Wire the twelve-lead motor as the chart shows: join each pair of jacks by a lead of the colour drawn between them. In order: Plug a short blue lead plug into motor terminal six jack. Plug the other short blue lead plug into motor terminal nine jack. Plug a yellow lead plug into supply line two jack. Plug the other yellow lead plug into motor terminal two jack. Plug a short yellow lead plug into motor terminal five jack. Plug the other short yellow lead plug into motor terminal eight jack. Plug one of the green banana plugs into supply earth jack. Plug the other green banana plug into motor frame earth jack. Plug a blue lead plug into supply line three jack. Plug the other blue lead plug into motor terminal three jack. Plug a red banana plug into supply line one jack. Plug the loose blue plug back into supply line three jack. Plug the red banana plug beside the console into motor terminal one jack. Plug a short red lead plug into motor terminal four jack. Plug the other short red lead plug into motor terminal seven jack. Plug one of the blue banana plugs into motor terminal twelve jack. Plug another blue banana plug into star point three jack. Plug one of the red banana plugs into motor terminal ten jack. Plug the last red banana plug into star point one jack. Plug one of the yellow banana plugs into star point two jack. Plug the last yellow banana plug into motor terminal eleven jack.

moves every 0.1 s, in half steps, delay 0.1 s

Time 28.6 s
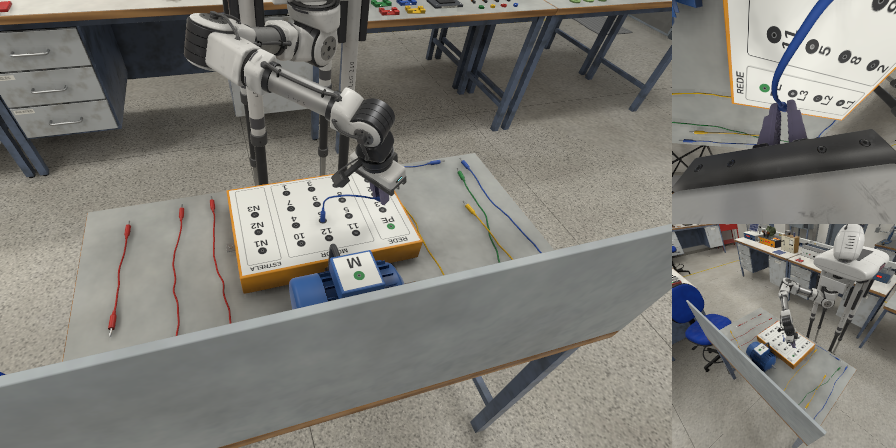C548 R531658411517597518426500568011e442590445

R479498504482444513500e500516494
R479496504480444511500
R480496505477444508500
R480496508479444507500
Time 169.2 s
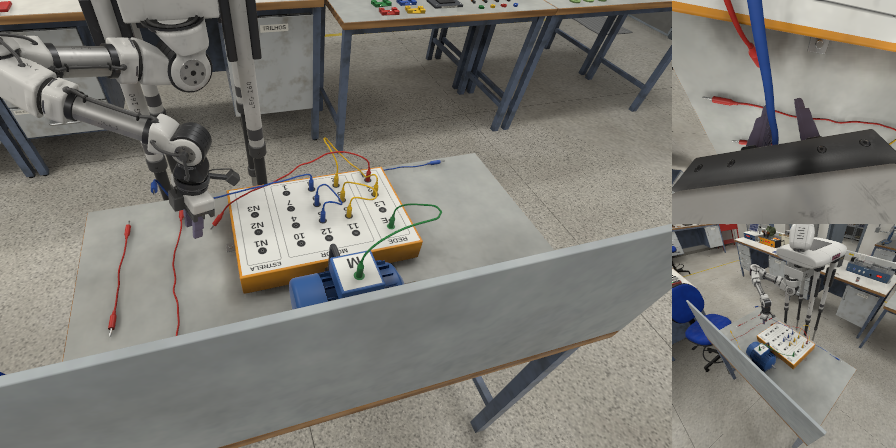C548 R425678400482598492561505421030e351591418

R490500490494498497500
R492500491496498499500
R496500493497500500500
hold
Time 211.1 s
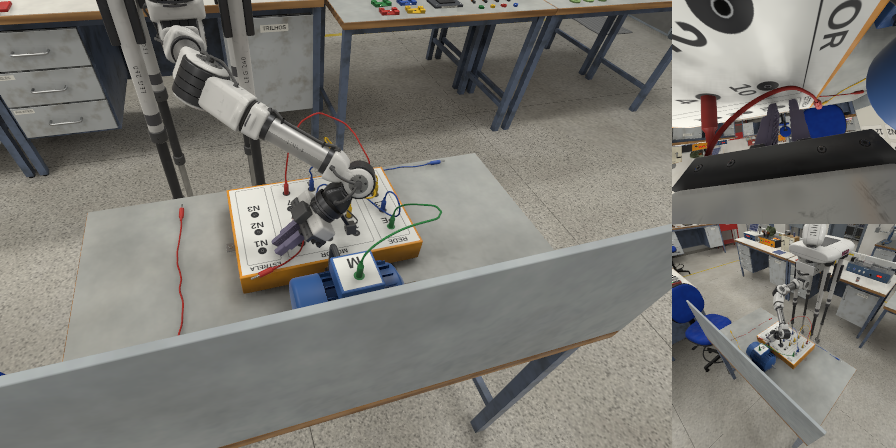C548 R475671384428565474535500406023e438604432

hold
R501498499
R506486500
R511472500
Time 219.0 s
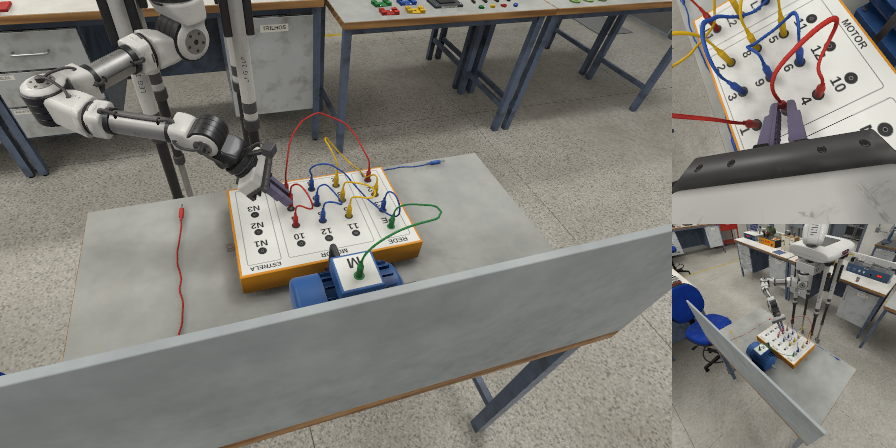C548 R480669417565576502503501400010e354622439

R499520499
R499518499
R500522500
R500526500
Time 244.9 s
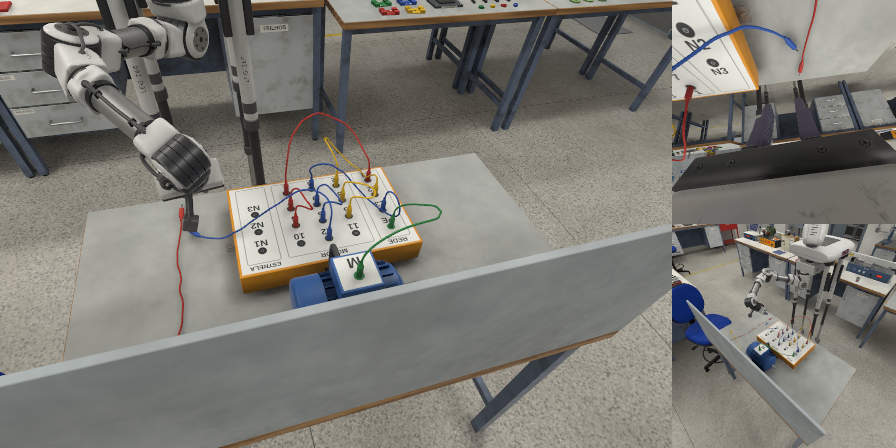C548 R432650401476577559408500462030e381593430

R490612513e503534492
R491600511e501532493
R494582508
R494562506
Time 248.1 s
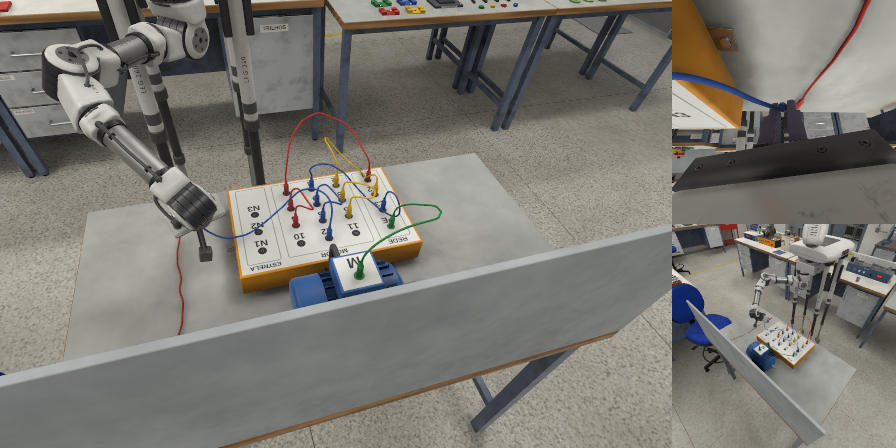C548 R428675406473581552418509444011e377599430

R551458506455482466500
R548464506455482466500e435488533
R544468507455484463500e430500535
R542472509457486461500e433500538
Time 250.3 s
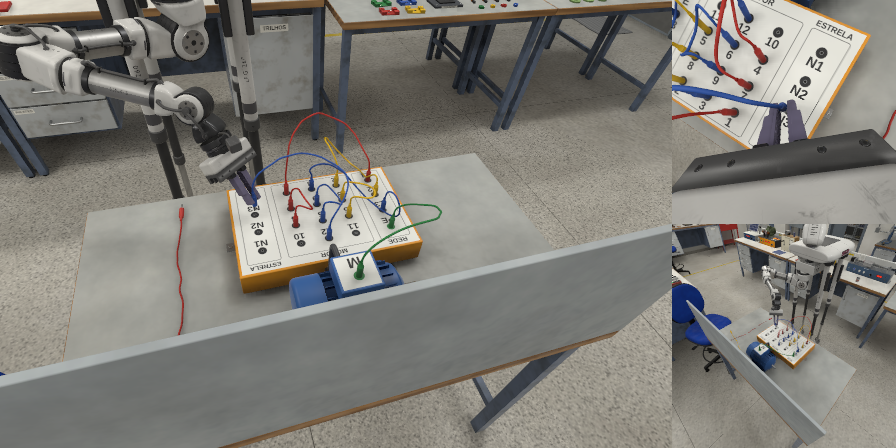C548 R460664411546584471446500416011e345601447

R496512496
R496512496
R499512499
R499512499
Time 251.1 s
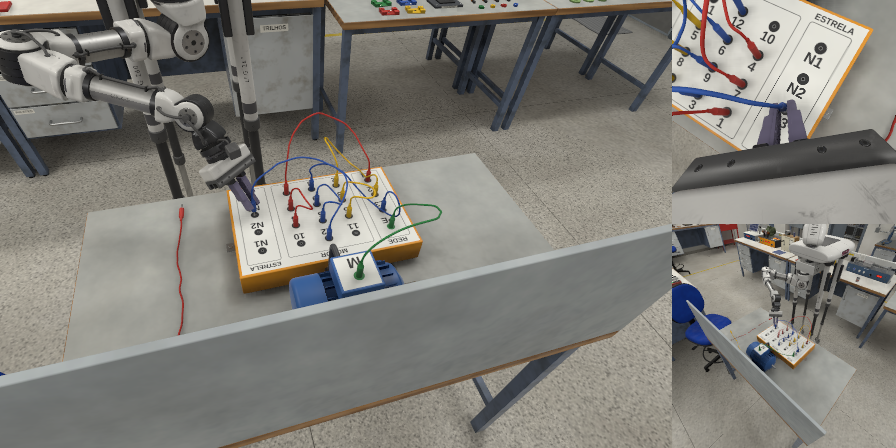C548 R460669411546584470446499416011e345604447

R499516499e501500499
R499518499
R499516499499500501500
R499518499
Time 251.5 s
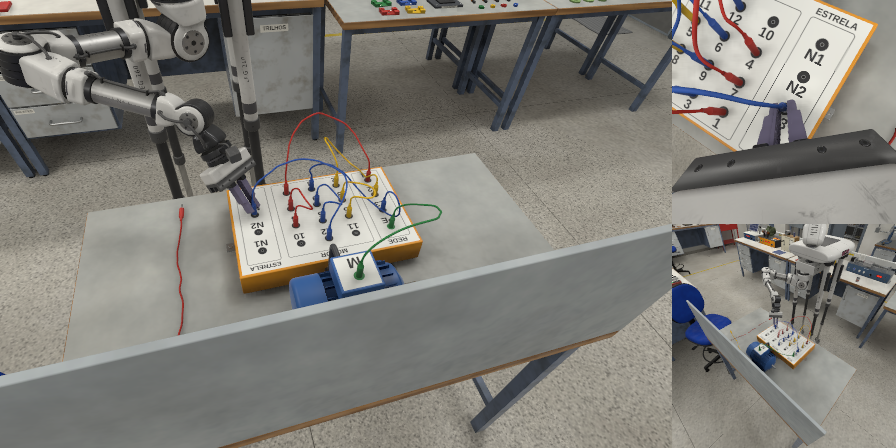C548 R460671411547583470446500416011e345605447

R499522499
R499524499
R499524499
R499526499
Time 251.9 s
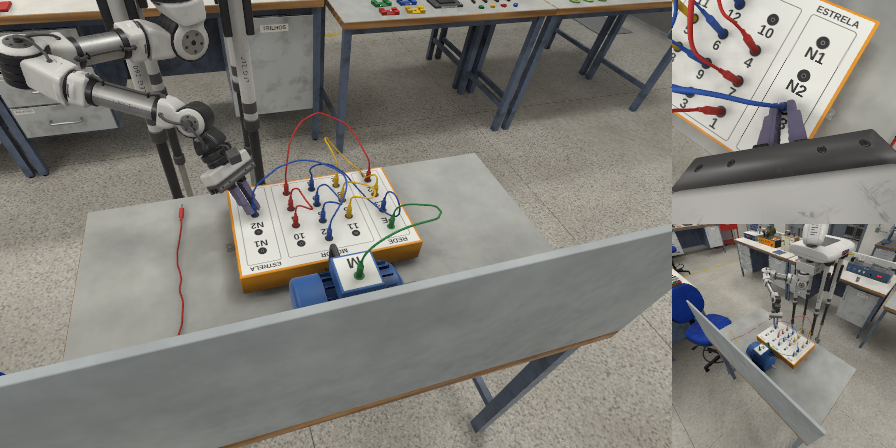C548 R460672411547583469447499415011e345606447

R499530499
R500502497501500501500
hold
hold
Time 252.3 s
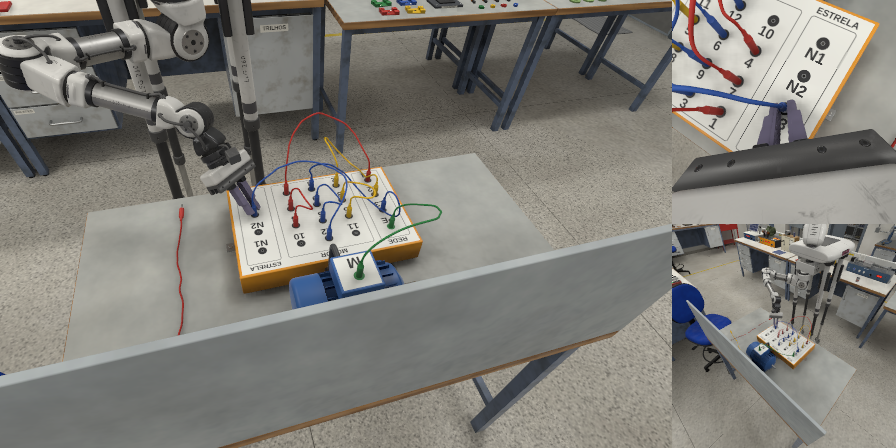C548 R460672411548582469447499415011e344607447

hold
hold
R499502499
R499502499500502503500
hold
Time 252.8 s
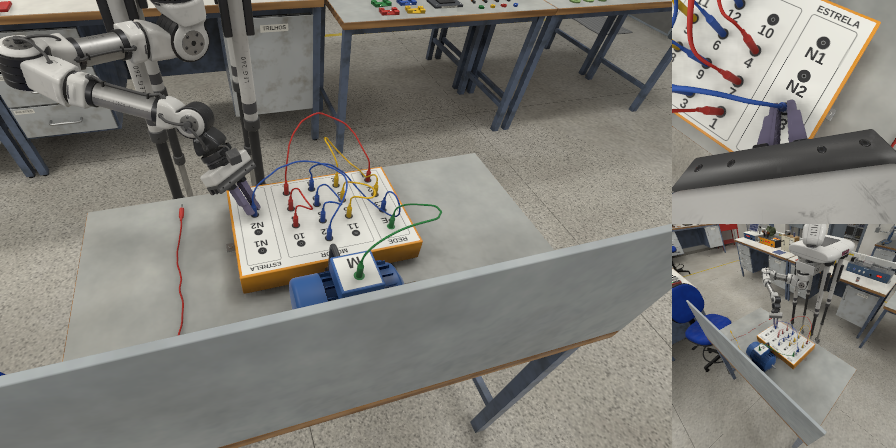C548 R460672411547583470447499415011e344607447

hold
hold
R499500499
R500500500501500501519
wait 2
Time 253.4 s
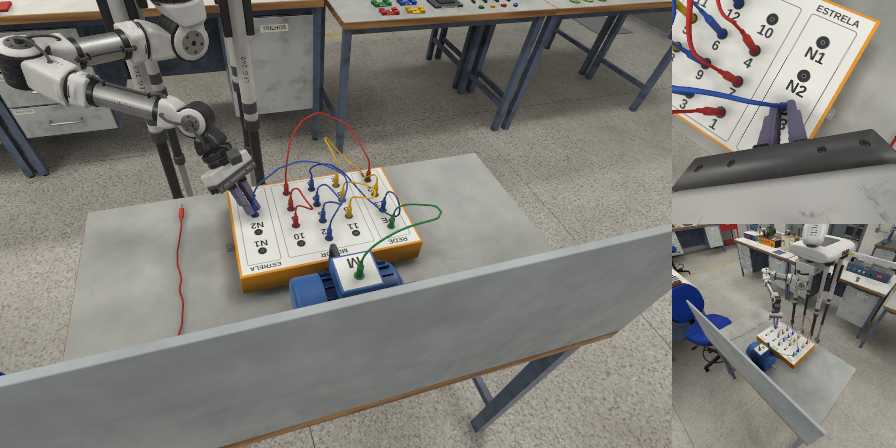C548 R460672411546583469446499416011e345606447

hold
hold
hold
R499496501
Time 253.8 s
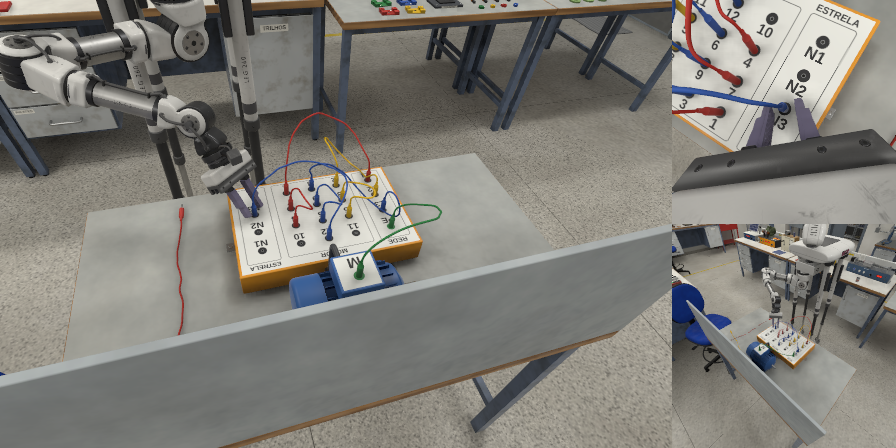C548 R460672411546583470446499416030e345606447

R493478504
R486458508500498500500
R479440507503490506500e488450523
R477436505507478513500
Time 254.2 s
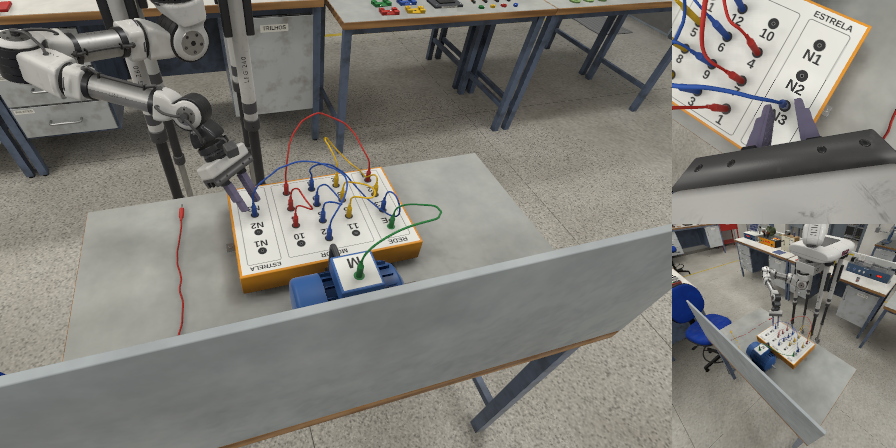C548 R458667412546584470447499415030e344604448

R479444498510466521500
R483460494511458526500
R487470490511454528500
R487474490508454528500
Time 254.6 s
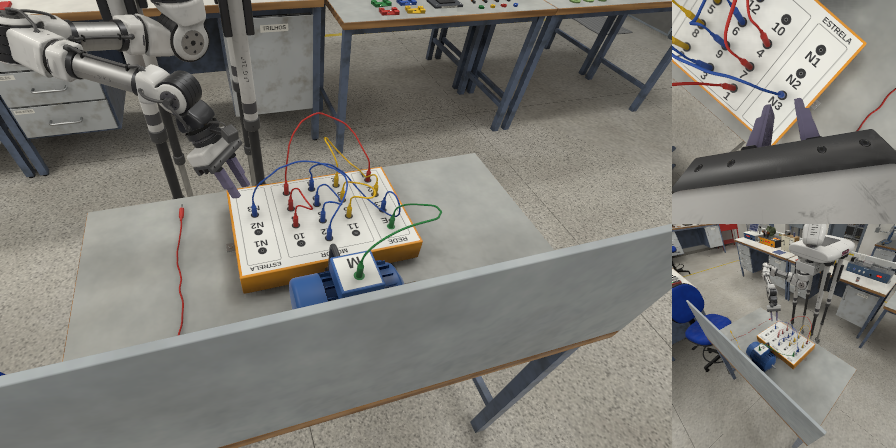C548 R454656411538591486469499405030e345595450

R487476487505454531500e548478469
R487480482503454531500e554474469
R486482474500456528500e550476474
R485484470498462524500e541482479
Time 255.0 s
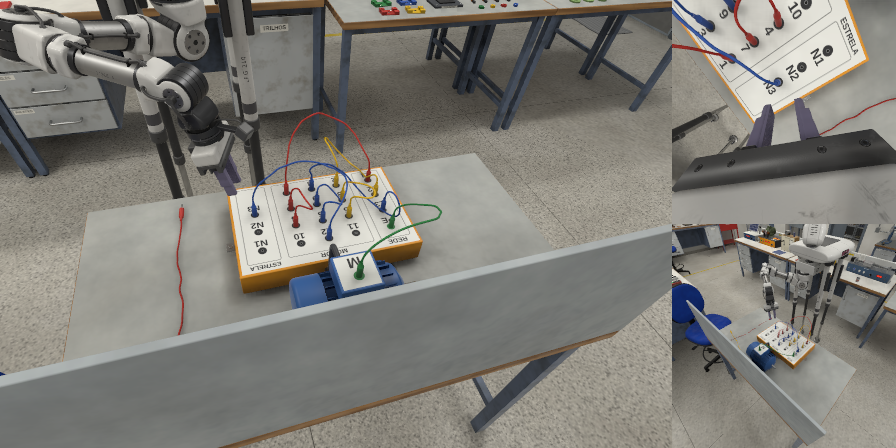C548 R451651408520598499501499400030e354591444

R487488479498476516500
R496494490
R499500499
hold
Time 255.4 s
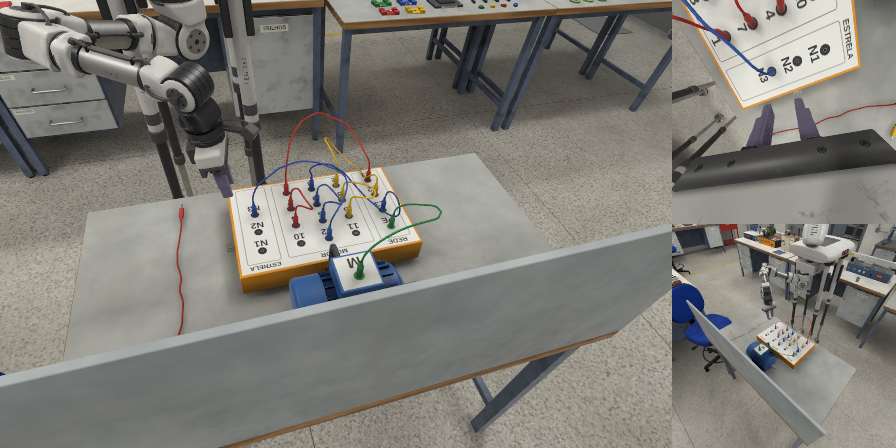C548 R449649404511599501515499401030e359589441

hold
B504500500
B515500500
B531500500
B547500500
B557500501
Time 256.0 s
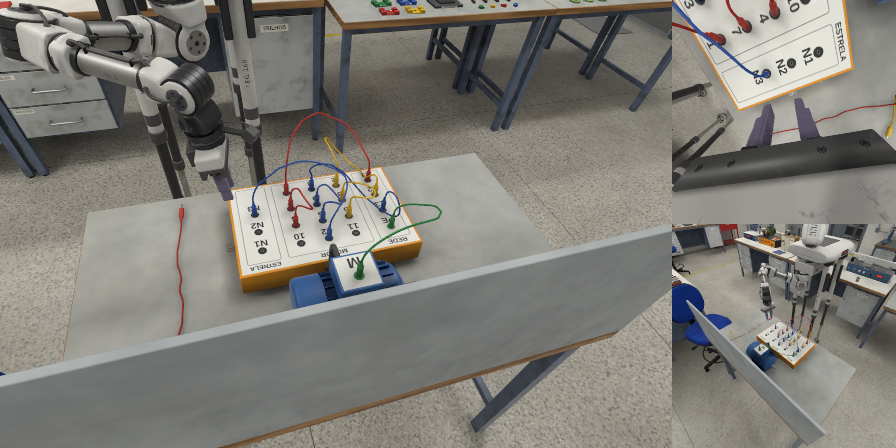C548 R451649400512599501515499401030e361589436

B561500501
B558500501
R500500500 B550501500
B536501500
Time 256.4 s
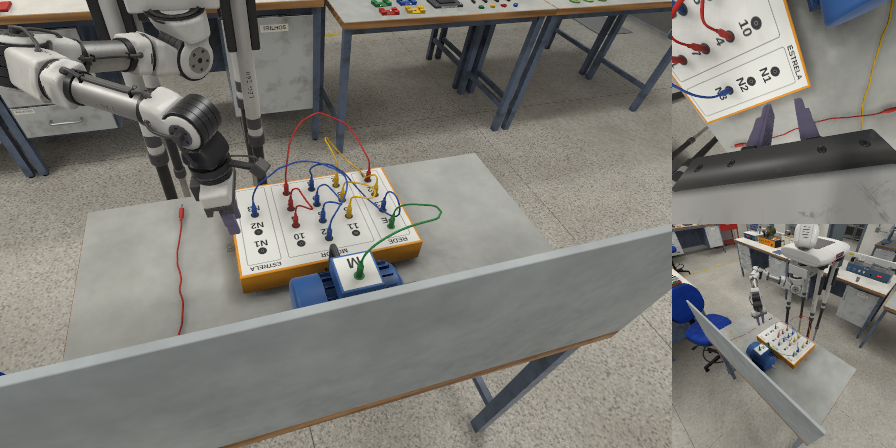C548 R458650377511599501515499401030e368589414

B518500500
hold
hold
hold
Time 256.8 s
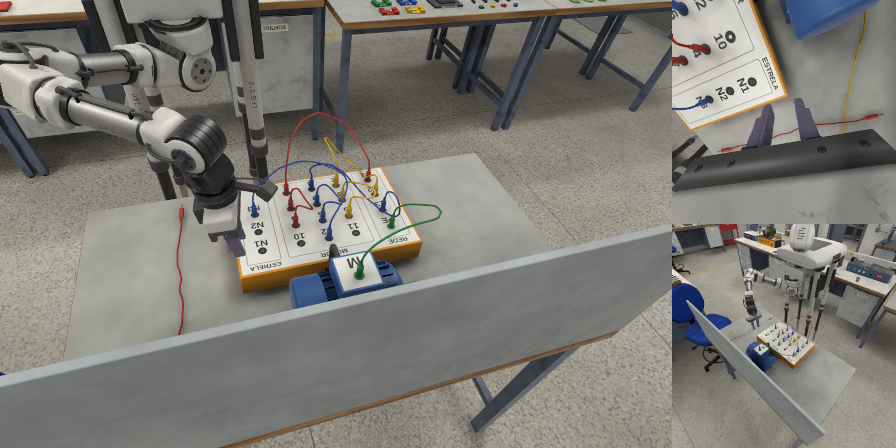C548 R461650367511599501515500401030e371589404

hold
hold
hold
hold
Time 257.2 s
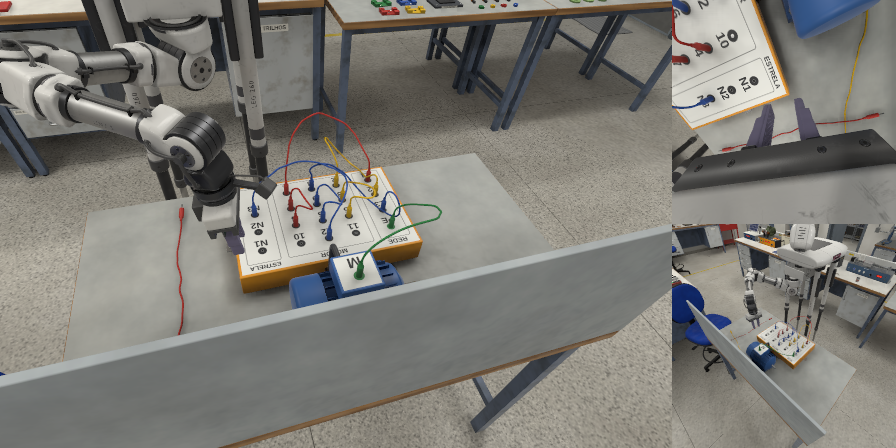C548 R461650368511599501515499401030e371589405

hold
R489510477500492506500
R478518455497482511500
R469526435493468521500
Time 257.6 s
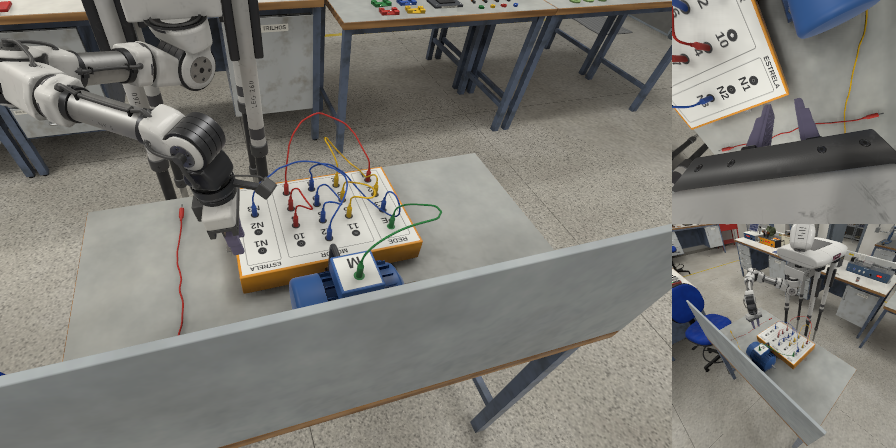C548 R460650367510599501517500401030e371589404

R465528430491458528500e541498479
R468526433487450532500e543494481
R469524437484448532500e537490486
R472522443480448531500e527492490
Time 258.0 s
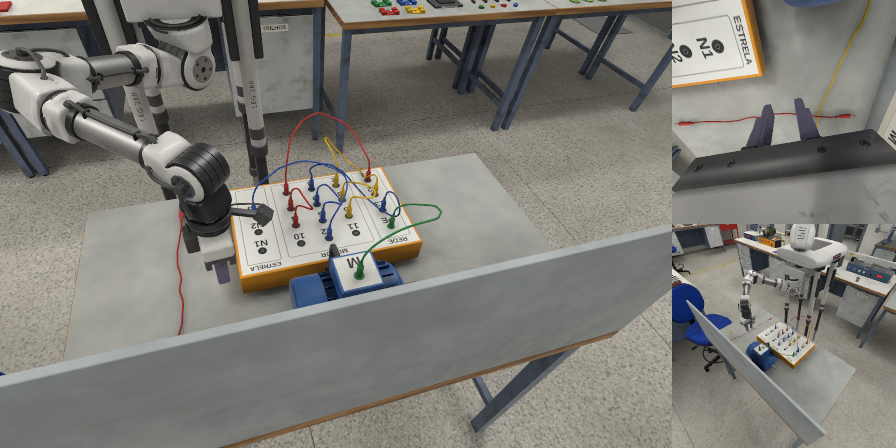C548 R454655354493600497542500409030e379590400

R474522447477450528500e518490496
R475520449474450525500e506492500
R475518449473448524500e490508501
R476518450472448522500e477522503
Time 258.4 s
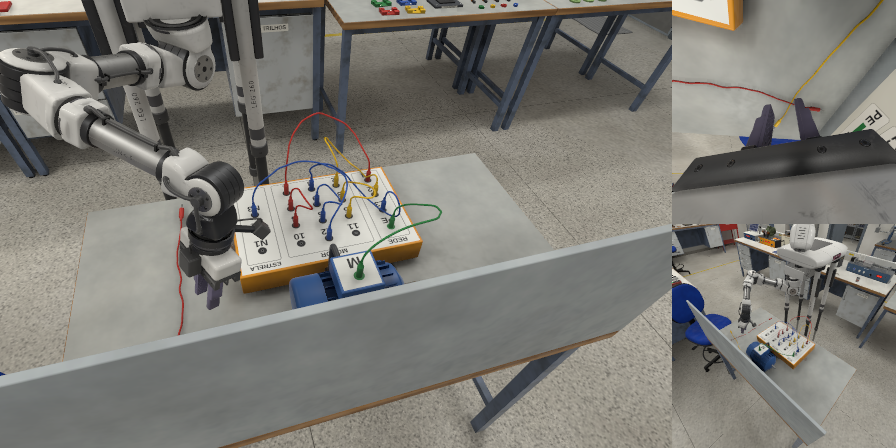C548 R449659343478595477571499430030e382589399

R475520452470448521500
R476518450469450517500
R475518449466450514500
R474520447465450510500
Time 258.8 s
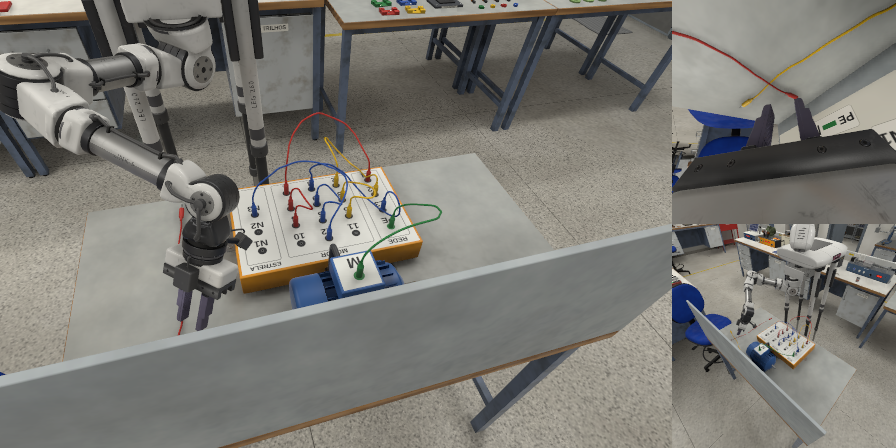C548 R444663333478585451592500460030e377592400

R472520446465450507500
R469522440465450504500
R469528437465450501500
R472542440467454498500
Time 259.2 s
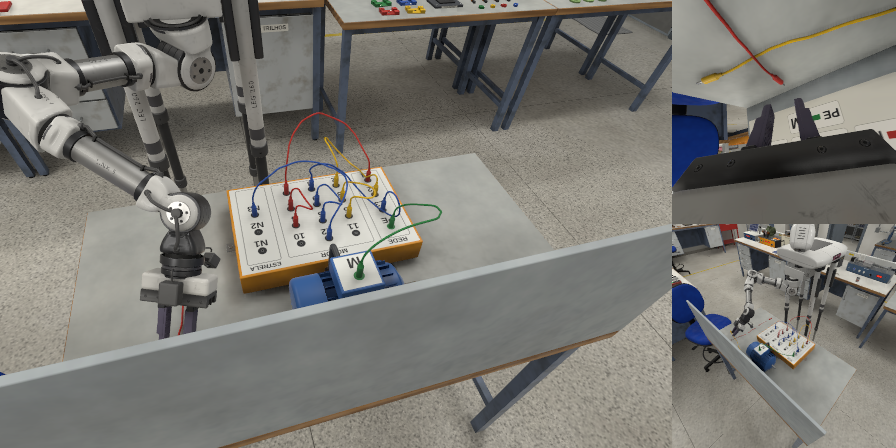C548 R439667322495570428600500494030e367596405

R478554446473462496500
R485556462483476497500
R492550477492488497500
R499528490
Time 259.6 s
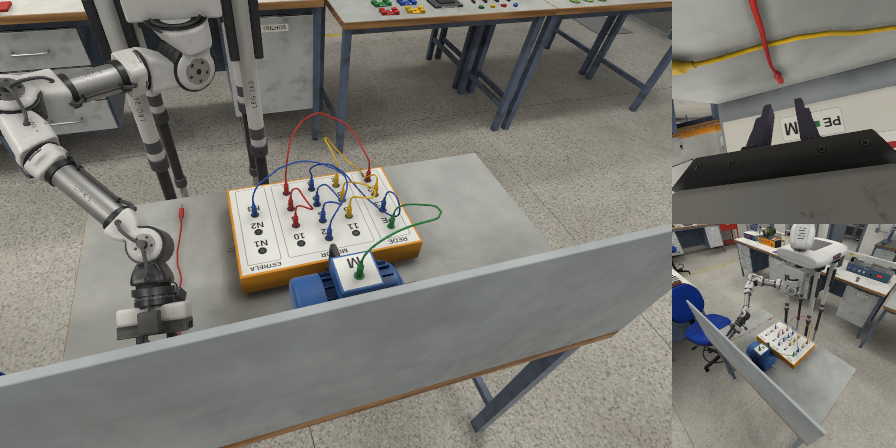C548 R435677311517556419598500521030e357609409

R499512496499500499500
hold
R500500500
hold
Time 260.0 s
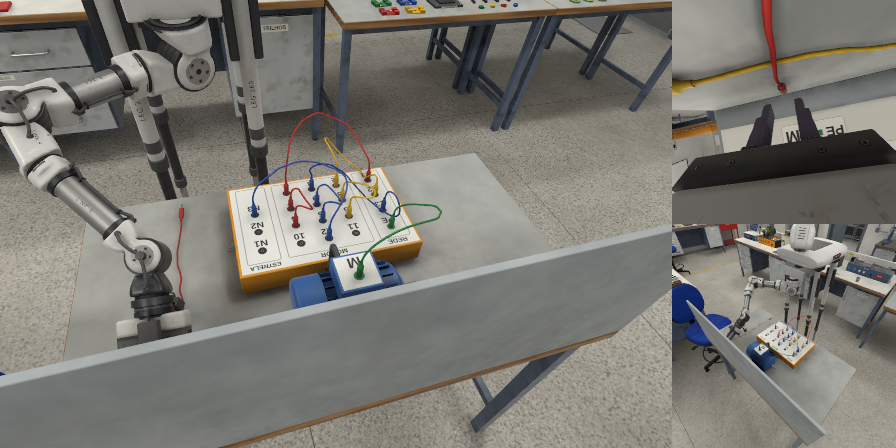C548 R434681310519554418597500522030e357613409

hold
R504516493500502500494
R507532485500504500500
R507540482500504500500
R504532484
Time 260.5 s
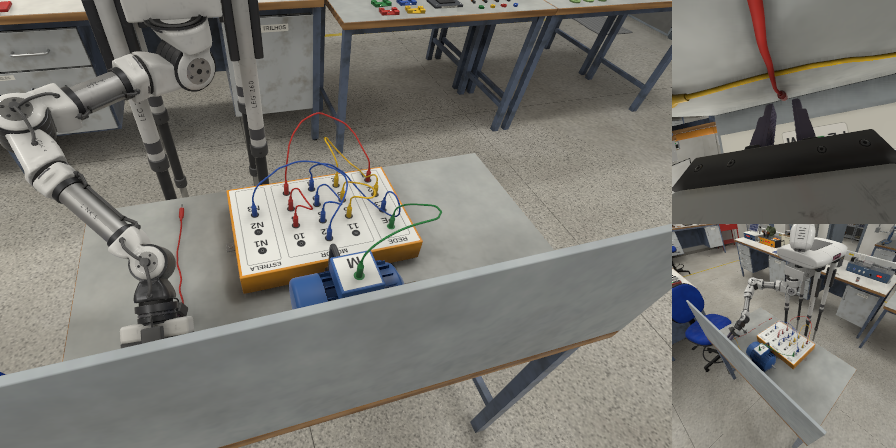C548 R435685308517555418598500521024e358616408

R501518493500502500500
R500508497
hold
R500504500501500499476
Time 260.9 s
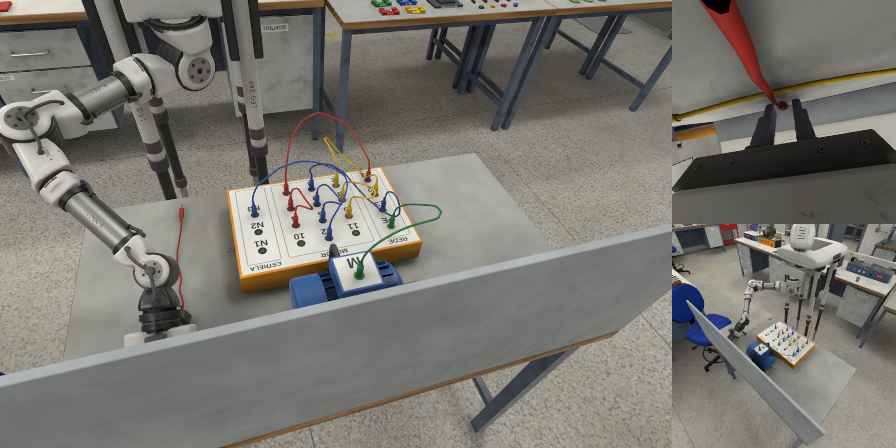C548 R436687307517554418598500520024e360620407

hold
hold
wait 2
R506504500
hold
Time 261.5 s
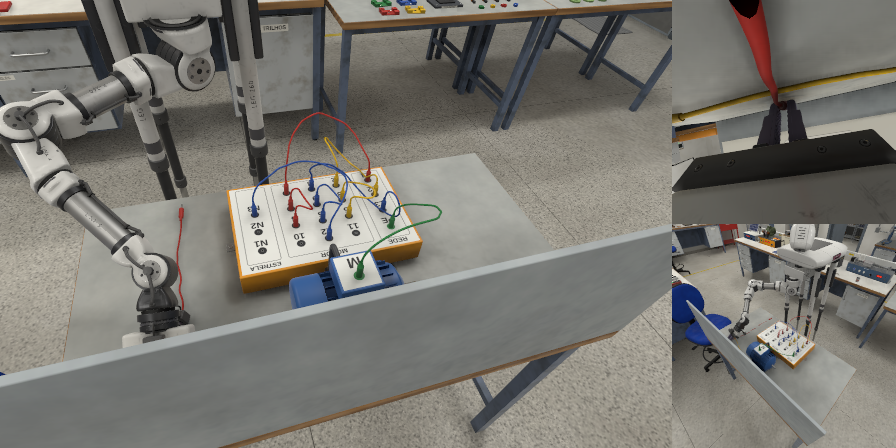C548 R435687307516554418598500519011e360620407

hold
hold
R504478504
R510450513503500500500
R524426538510506502500
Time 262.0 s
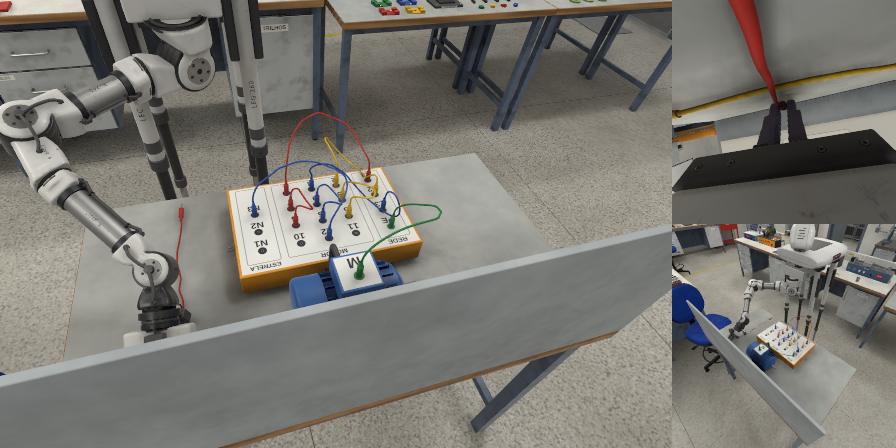C548 R436685307517554418598500520011e360619407

R543428570520512503500
R559442588530520505500
R564458591538524505500e562414475
R561470588544528502500
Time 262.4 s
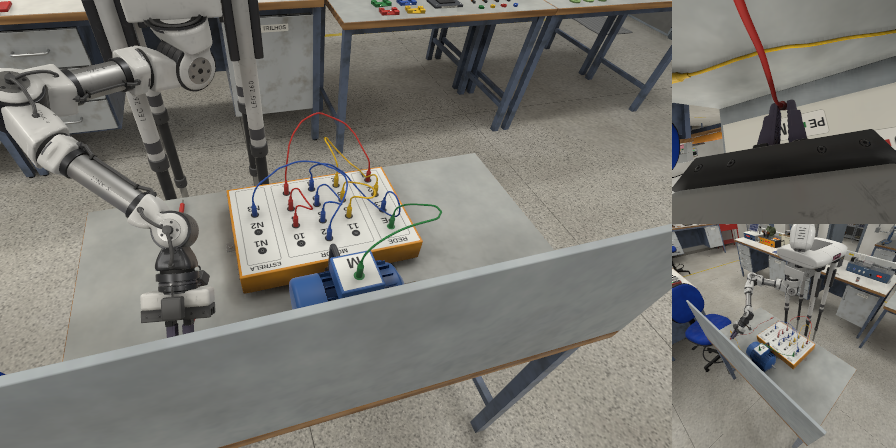C548 R444672321508566425600499510011e363603406

R559476585547530502500
R554478578548532498500
R554478573548532495500
R550478568548532492500
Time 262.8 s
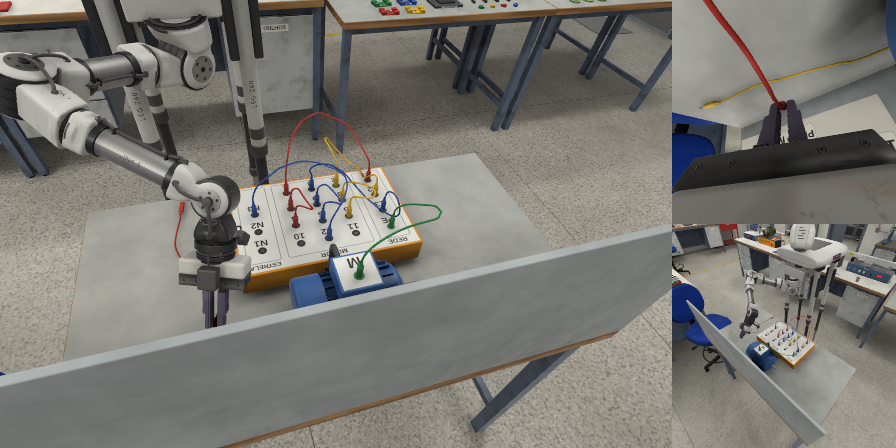C548 R455667337495586449599499488010e376592401

R550478566550532491500
R546480564548532486500e537506483
R543480561547532485500
R542482560544534482500
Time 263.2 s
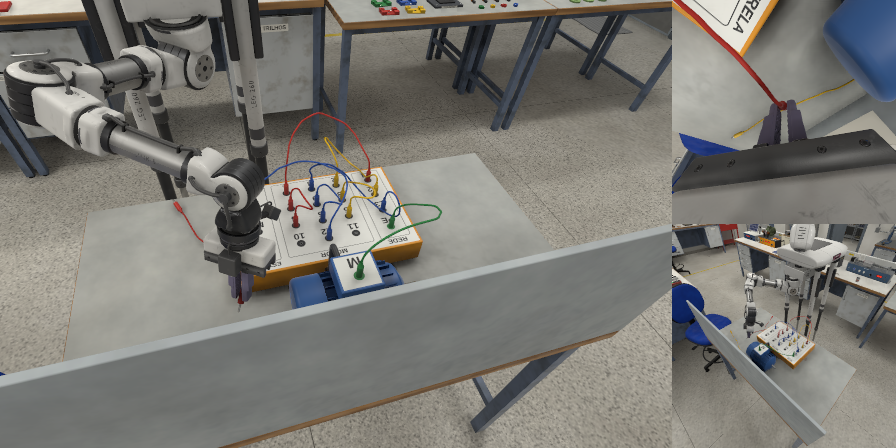C548 R465663350493598480594500466010e385593397

R542482560544534479500
R540484561541532476500
R538484564540532475500e486534497
R539484568538532473500e475534503
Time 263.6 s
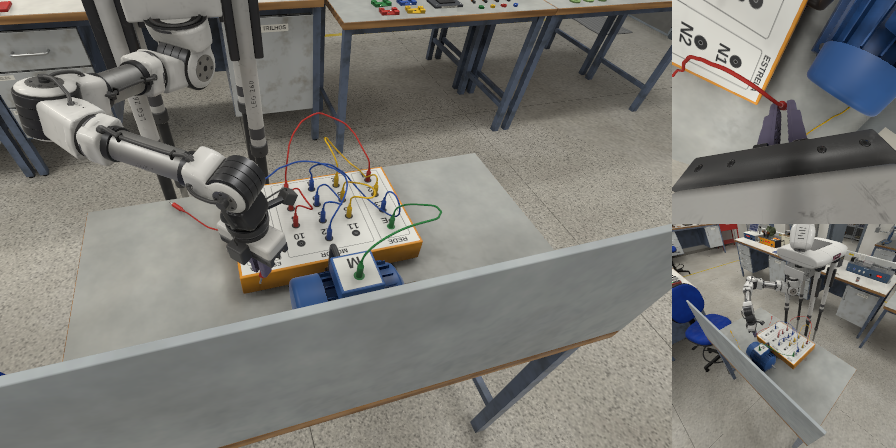C548 R473659362506599509584500445010e387598395

R540484572537530472500e469534505
R543488578533528471500e463540508
R545494582529526472500e460542511
R542508580523522475500e467546510
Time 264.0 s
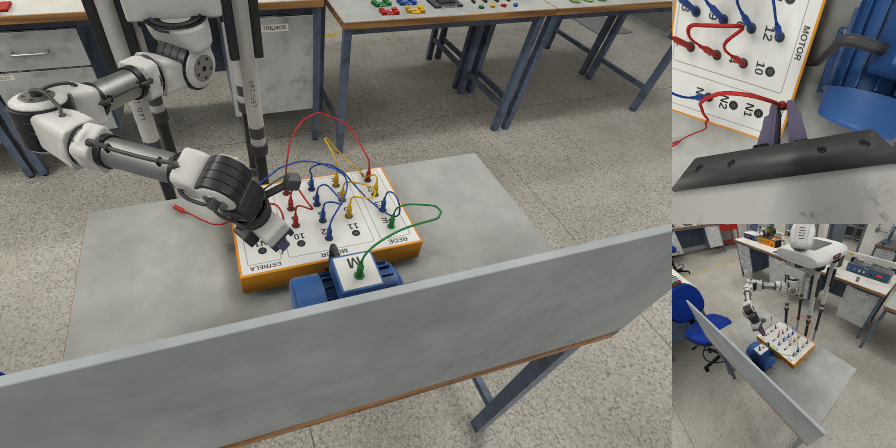C548 R481657377529591529570500429010e381604395

R536522568517516480500e474542508
R524536544511510489500
R513540521
R503528506501502499500
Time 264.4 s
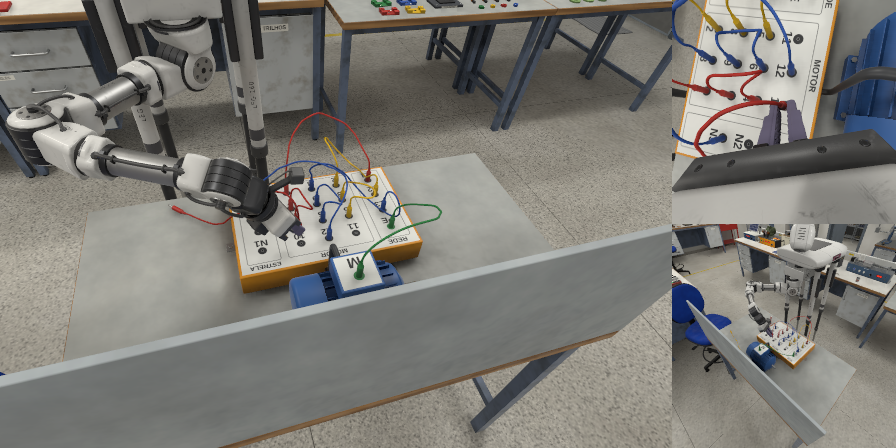C548 R487662389542584535563501422010e376613397

hold
R499502499
hold
hold
R500502500
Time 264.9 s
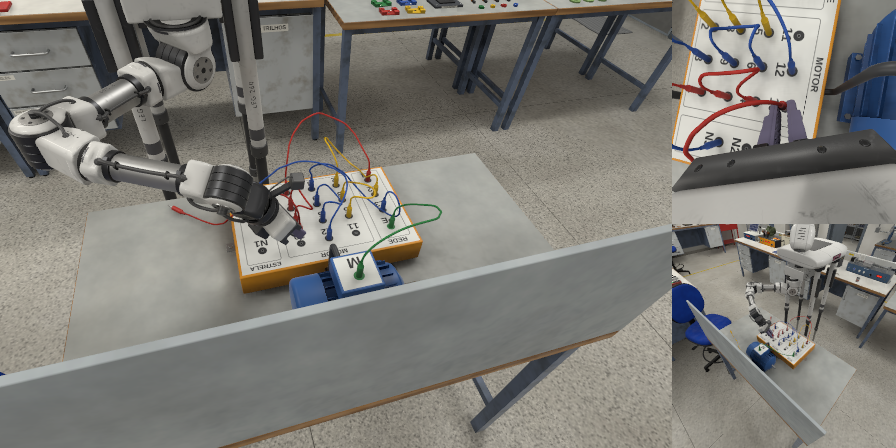C548 R488664390543584534562500422010e376615397

R499506501
R499510504
R499512504
R499512501
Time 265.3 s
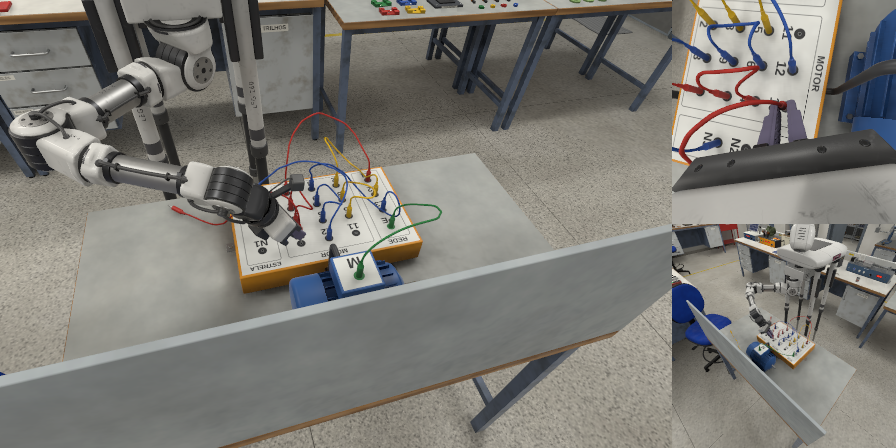C548 R487666390543584534562500422010e375616397

R500512500
R500512500
R500514500
R499514499
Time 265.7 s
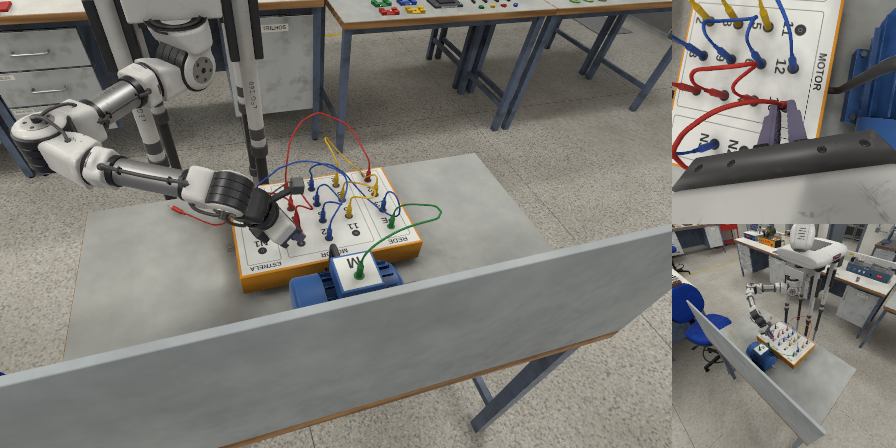C548 R487668390543584534562500422010e375617397

R499514499
R499516499e500498500
R499518499
R499518499
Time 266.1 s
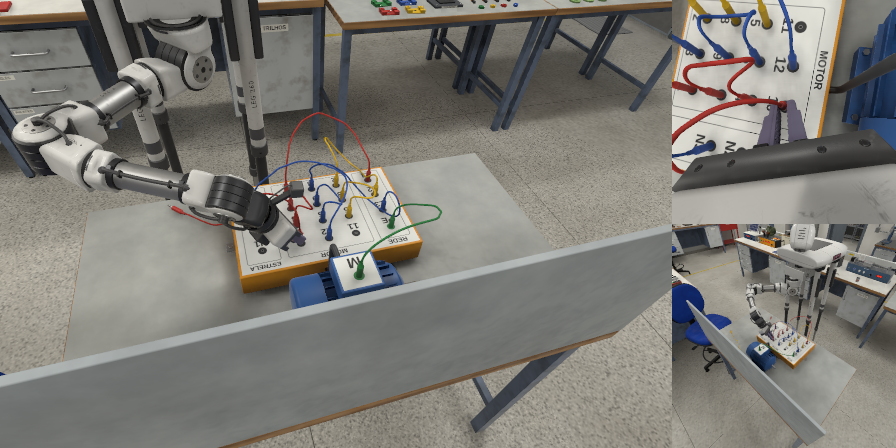C548 R487670390543583535562500422011e375619397

R499520499
R499526499
R499530499
R499502499500500503500
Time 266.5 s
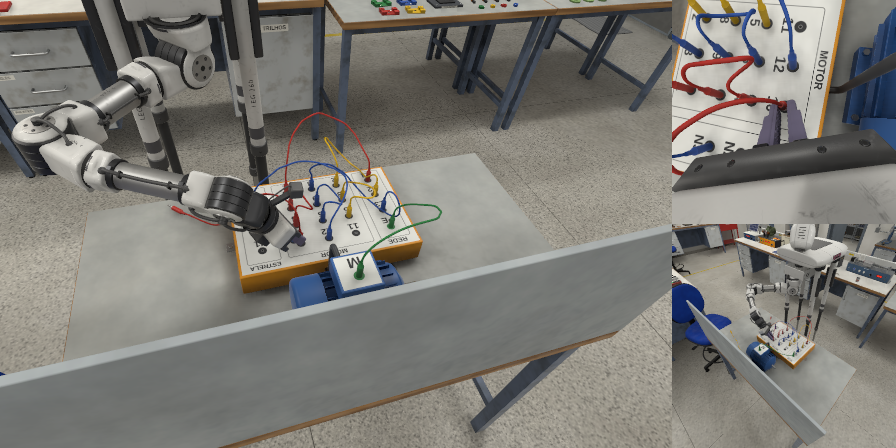C548 R487671390544583535562500422011e375619397

hold
hold
R499496499
hold
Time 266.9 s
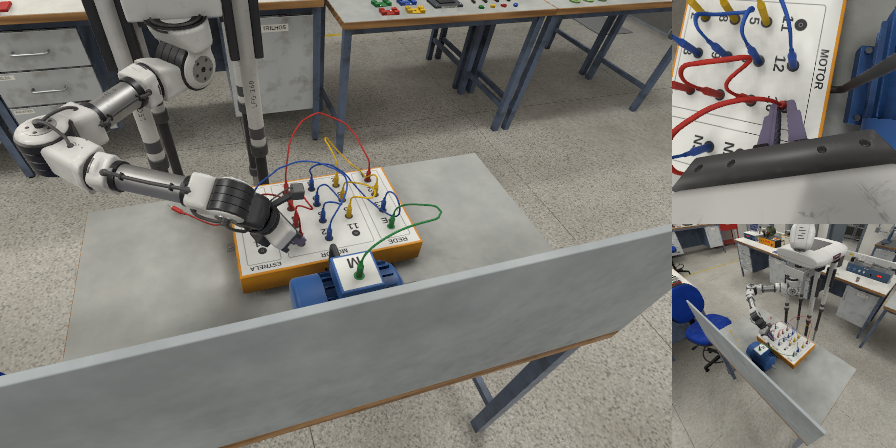C548 R488671390543583535562501422010e375619397

hold
R496496499499500501500
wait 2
R497498497
R497502497
R497508497
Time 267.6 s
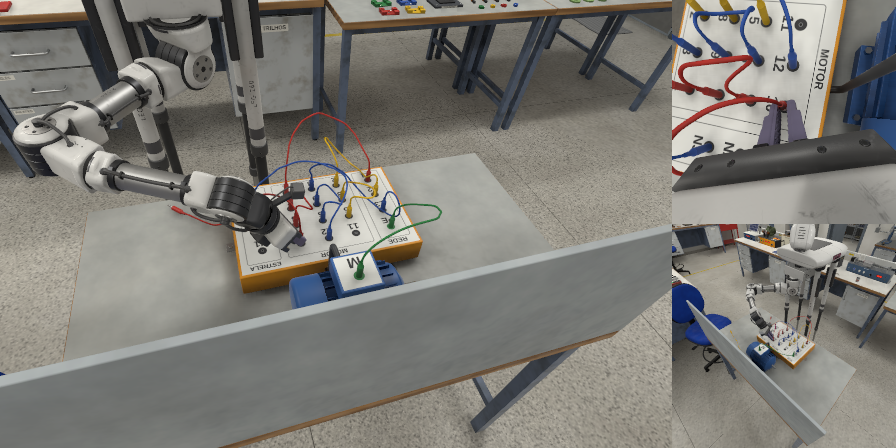C548 R488671390543583535562500422010e375619397

R496512499
R496518499
R496522499
R496528499
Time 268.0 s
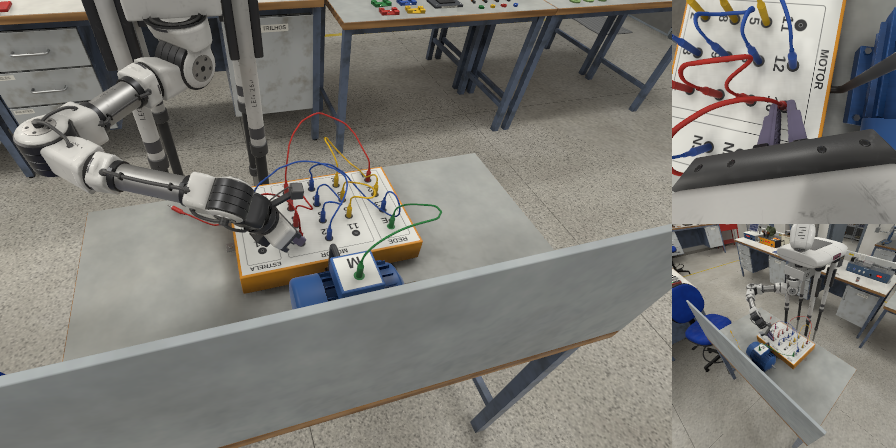C548 R487671390544583535562500422010e375620397

R497532497e506498497
R497534497e506498497
R497528497e506500497
hold
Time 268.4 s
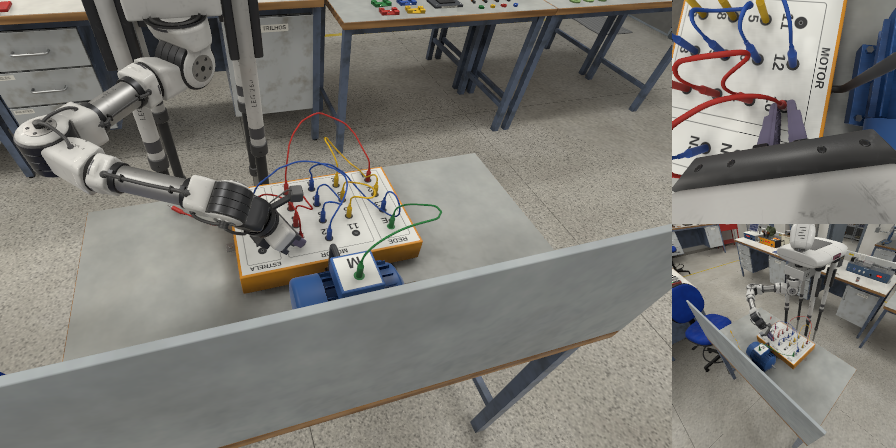C548 R487672390544582535563500422011e375620397

hold
hold
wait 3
R496510499
R496498499
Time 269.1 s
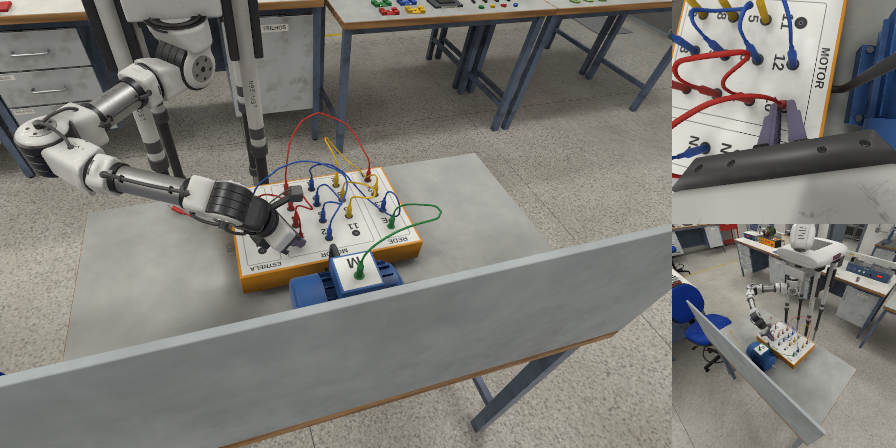C548 R488672390544582535563500422010e375620397

R496496499
hold
R496494499
R496494499499500501500
hold
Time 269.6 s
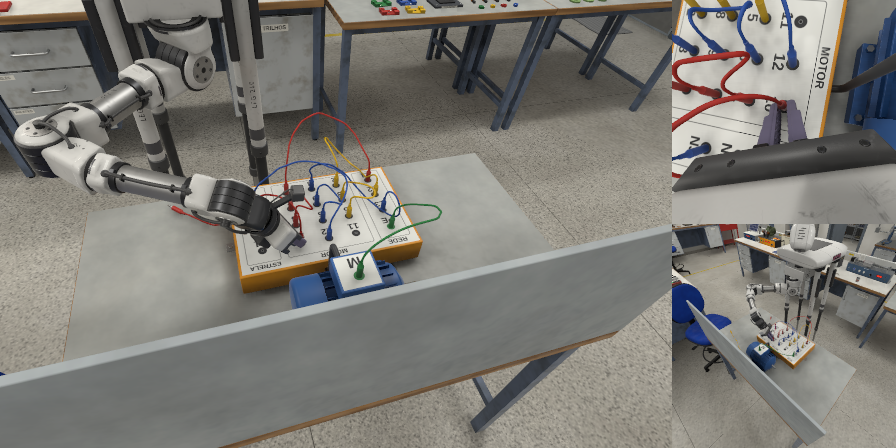C548 R488672390543583535562500422010e375620397

hold
R500498500500500500500
hold
hold
hold
